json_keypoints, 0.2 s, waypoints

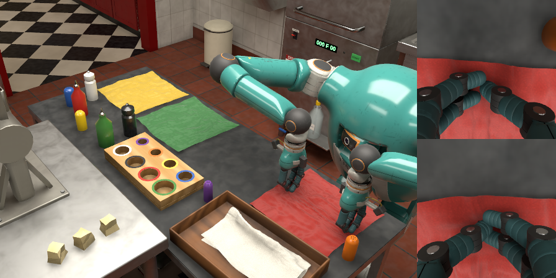R 376 -82 18, -1 0 -100, -100 5 1, 0, tips 0 -2 146, 12 5 147, -12 2 147. L 389 130 18, 1 -1 -100, 100 -5 1, 0, tips 0 2 145, 12 -9 147, -12 -13 147. Base. Camera 1233 515 902, -55 -61 -57, -75 66 0
{"right": {"points": [377.0, -81.7, 137.9, 386.1, -82.6, 17.8, 366.2, -81.7, 17.9], "thumb": [0.0, -2.4, 145.7], "index": [11.5, 4.5, 146.7], "middle": [-11.5, 2.5, 147.4]}, "left": {"points": [388.3, 131.1, 137.6, 399.0, 129.7, 17.7, 379.0, 130.7, 17.6], "thumb": [0.0, 1.6, 145.4], "index": [11.5, -8.6, 146.7], "middle": [-11.5, -13.1, 146.6]}, "base": [0.0, 0.0, 0.000]}

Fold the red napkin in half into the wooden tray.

{"right": {"points": [377.3, -81.7, 137.3, 386.5, -82.7, 17.2, 366.6, -81.7, 17.3], "thumb": [0.0, 6.1, 141.2], "index": [11.5, -1.0, 144.5], "middle": [-11.5, -6.0, 143.6]}, "left": {"points": [388.3, 131.2, 137.6, 399.0, 129.8, 17.6, 379.0, 130.8, 17.5], "thumb": [0.0, 1.4, 145.3], "index": [11.5, -4.3, 146.5], "middle": [-11.5, -8.1, 146.6]}}
